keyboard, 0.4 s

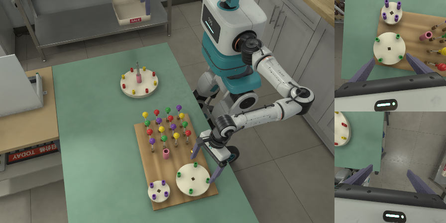R -131 916 1494, 0 100 0, -29 0 96, 128. L 143 1051 527, -22 96 -14, -54 0 84, 116. Base. Camera 1148, 0 79 62, 100 0 0

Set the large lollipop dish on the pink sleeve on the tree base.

L> f29
